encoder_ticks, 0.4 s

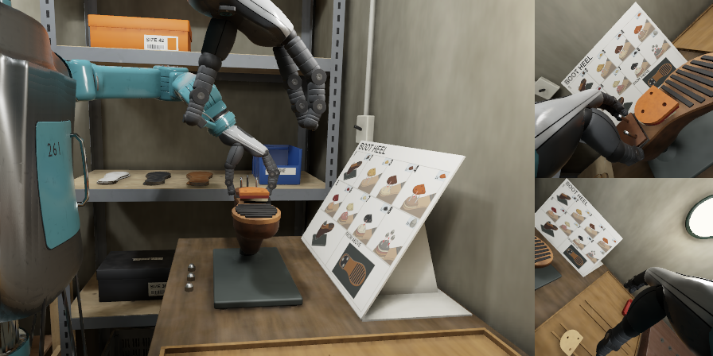R joints 68 72 -26 135 -101 102 -128, 388 -310 318, 0 0 -100, 100 0 0, 96, tips 15 -12 123, 21 106 124, 4 106 125. L joints 101 38 -101 122 52 -76 86, 472 108 165, 0 0 -100, -100 10 0, 63, tips 15 -8 124, 24 -86 125, 7 -86 125. Torso joints 344. Base. Camera 308 -702 314, 24 96 -15, 97 -24 2
2822,2864,1752,3585,894,3208,590,96,15,-12,123,21,106,124,4,106,125,3201,2479,897,3437,2641,1185,3026,63,15,-8,124,24,-86,125,7,-86,125,344,0,0,2048

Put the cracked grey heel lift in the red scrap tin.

2823,2863,1751,3585,893,3208,590,96,15,-12,123,21,106,124,4,106,125,3200,2484,896,3437,2640,1187,3023,55,15,-8,124,24,-77,125,7,-78,126,344,0,0,2048
